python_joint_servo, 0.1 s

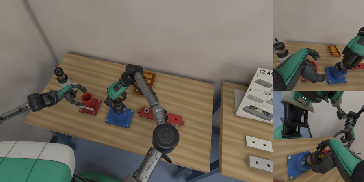R joints 103 27 -93 67 132 -92 -93, 514 -68 196, 3 3 -100, -69 72 0, 59, tips 14 10 124, 24 83 125, 7 84 125, -10 41 66, -21 39 59. L joints 46 65 -35 134 54 -57 88, 481 105 223, 14 -70 -70, -98 -20 0, 62, tips 15 -9 124, 24 -85 125, 6 -85 125, -10 -40 66, -21 -40 60. Torso joints 236. Base. Camera 93 -269 1046, 51 12 -85, 25 -97 1
right.servo_j([1.803, 0.466, -1.618, 1.162, 2.300, -1.607, -1.629])
right.gripper.move(0.059)
right.move_thumb(0.014, 0.010, 0.124)
right.move_index(0.024, 0.083, 0.125)
right.move_middle(0.007, 0.084, 0.125)
right.move_ring(-0.010, 0.041, 0.066)
right.move_little(-0.021, 0.039, 0.059)
left.servo_j([0.795, 1.133, -0.613, 2.332, 0.947, -0.990, 1.540])
left.gripper.move(0.062)
left.move_thumb(0.015, -0.009, 0.124)
left.move_index(0.024, -0.085, 0.125)
left.move_middle(0.006, -0.085, 0.125)
left.move_ring(-0.010, -0.040, 0.066)
left.move_little(-0.021, -0.040, 0.060)
torso.move(0.236)
base.move(0.000, 0.000, 0.000)

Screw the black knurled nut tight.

right.servo_j([1.797, 0.269, -1.615, 0.931, 2.223, -1.920, -2.059])
right.move_thumb(0.015, 0.010, 0.125)
right.move_ring(-0.010, 0.041, 0.065)
left.servo_j([0.797, 1.135, -0.610, 2.335, 0.950, -0.992, 1.540])
left.move_little(-0.021, -0.040, 0.059)
torso.move(0.235)
